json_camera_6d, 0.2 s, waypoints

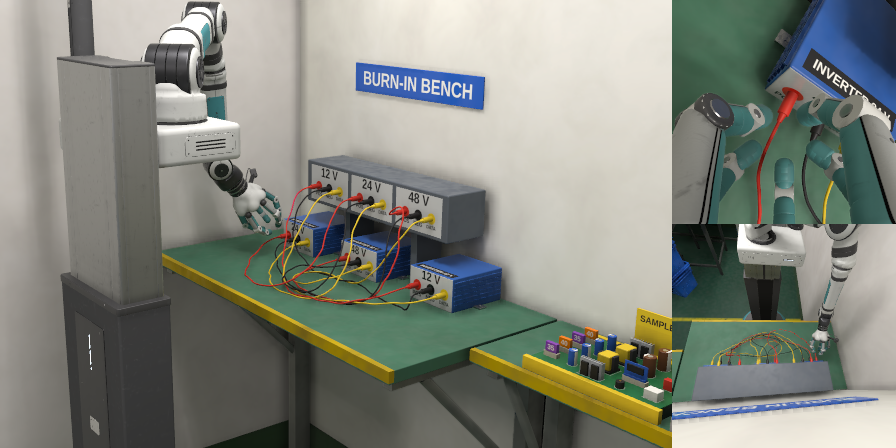R -191 -2 2629, 52 63 57, 37 44 -82, 41, tips 0 -29 146, 29 -9 147, 16 23 146, -16 23 146, -27 -9 146. Base. Camera 752, 1 -97 -25
{"arm": {"position": [-0.191, -0.002, 2.629], "rotation": [0.766, -0.643, 0.005, 0.371, 0.435, -0.820], "gripper": 0.041, "thumb": [0.000, -0.029, 0.146], "index": [0.029, -0.009, 0.147], "middle": [0.016, 0.023, 0.146], "ring": [-0.016, 0.023, 0.146], "little": [-0.027, -0.009, 0.146]}, "base": [0.000, 0.000, 0.000]}

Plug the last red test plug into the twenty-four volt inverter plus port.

{"arm": {"position": [-0.215, -0.031, 2.602], "rotation": [0.766, -0.643, 0.006, 0.370, 0.433, -0.822], "gripper": 0.050, "thumb": [0.000, -0.032, 0.146], "index": [0.031, -0.010, 0.146], "middle": [0.019, 0.026, 0.146], "ring": [-0.019, 0.026, 0.146], "little": [-0.031, -0.010, 0.146]}, "base": [0.000, 0.000, 0.000]}
